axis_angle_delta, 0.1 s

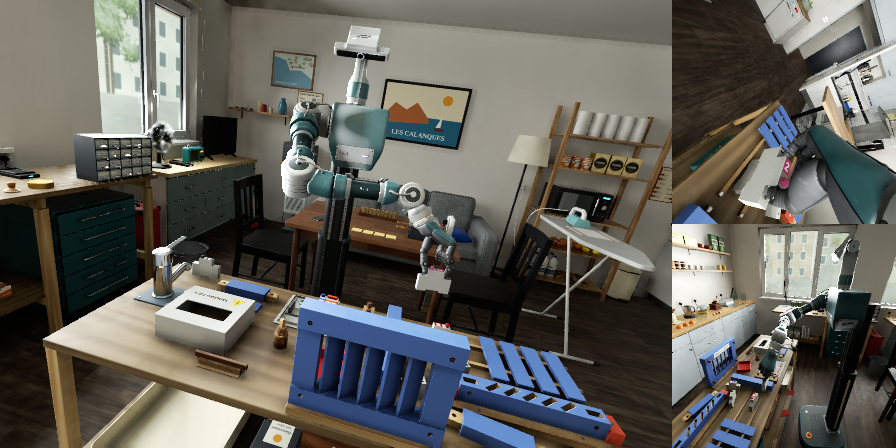R 462 275 194, 35 -2 -94, 6 100 0, 26, tips 16 18 124, 15 72 125, 6 45 63, -10 43 56, -22 41 51. Base. Camera 1298 -55 546, -96 4 -29, -1 99 14

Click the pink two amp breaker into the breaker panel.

position: 0.1 -3.3 2.7; rotation: 0.00 0.01 -1.00 9.5; gripper: 1.1; thumb: 0.1 1.8 -0.3; index: 0.3 -1.7 -0.3; middle: 0.0 0.0 0.0; ring: 0.0 0.1 0.0; little: 0.0 0.0 0.0
base: 0.0 0.0 0.0
